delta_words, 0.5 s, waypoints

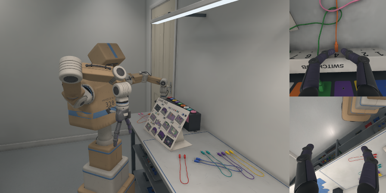R -106 429 874, 0 100 0, 39 0 92, 126, tips 0 -74 146, 0 74 147. L 175 637 1795, 0 100 0, -29 0 96, 15, tips 0 17 146, 0 -15 146. Base. Camera 699, 0 25 97, 100 0 0

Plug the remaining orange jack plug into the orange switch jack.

R left 1 near 1i500500500 L left 45 up 76 away 24 tipaway 1 ccw 14 open 4t500502500i500497501 B500500500
